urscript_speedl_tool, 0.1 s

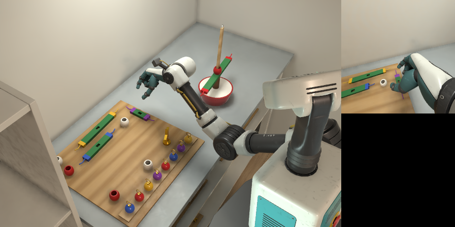R -119 909 1050, -57 78 -25, -39 1 92, 34, tips 15 13 124, 15 80 125, 7 44 74, -10 41 66, -21 39 59. Base. Camera 1074, 0 70 71, 100 0 0

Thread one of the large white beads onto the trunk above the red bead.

speedl(in_tool([-0.012, -0.007, 0.204, 0.00, 0.00, 0.00]), a=5)
rq_move(166)
set_thumb([0.000, 0.000, 0.000])
set_index([0.000, 0.000, 0.000])
set_middle([0.000, 0.000, 0.000])
set_ring([0.000, 0.000, 0.000])
set_little([0.000, 0.000, 0.000])
set_base([0.000, 0.000, 0.00])
